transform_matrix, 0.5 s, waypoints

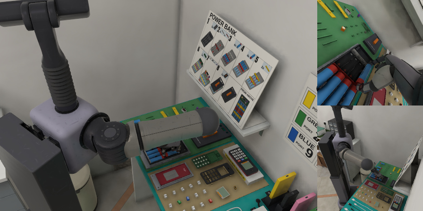R 395 -147 41, 1 0 -100, 88 -48 1, 42, tips 12 2 104, 12 76 105, 5 38 53, -8 36 47. Base. Camera -285 -596 1052, 59 45 -67, 61 -79 0
matrix: 0.479 0.878 0.005 0.395 0.878 -0.479 -0.003 -0.147 0.000 0.006 -1.000 0.041; gripper: 0.042; thumb: 0.012 0.002 0.104; index: 0.012 0.076 0.105; middle: 0.005 0.038 0.053; ring: -0.008 0.036 0.047
base: 0.000 0.000 0.000

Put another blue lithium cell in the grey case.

matrix: 0.478 0.878 -0.008 0.404 0.878 -0.478 -0.002 -0.102 -0.005 -0.006 -1.000 0.064; gripper: 0.055; thumb: 0.012 -0.007 0.104; index: 0.013 0.085 0.105; middle: 0.005 0.038 0.058; ring: -0.008 0.035 0.051
